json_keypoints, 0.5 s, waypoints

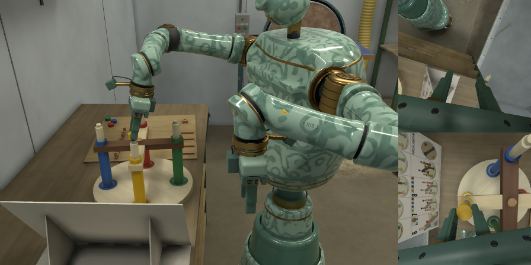R 538 -46 289, 26 -3 -97, -12 -99 0, 27. L 378 372 294, -1 1 -100, 31 95 1, 44. Base. Camera 685 926 769, -30 -84 -45, -94 35 -2
{"right": {"points": [506.9, -43.2, 405.1, 540.5, -22.8, 289.2, 534.9, -69.9, 289.0]}, "left": {"points": [378.9, 370.6, 414.4, 387.7, 402.5, 294.7, 368.0, 341.5, 294.2]}, "base": [0.0, 0.0, 0.000]}

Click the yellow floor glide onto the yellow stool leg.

{"right": {"points": [508.4, -43.7, 389.8, 539.4, -36.1, 273.6, 537.0, -57.2, 273.5]}, "left": {"points": [378.7, 370.1, 414.6, 387.9, 402.1, 294.8, 367.7, 340.8, 294.3]}, "base": [-0.1, 0.2, 0.000]}
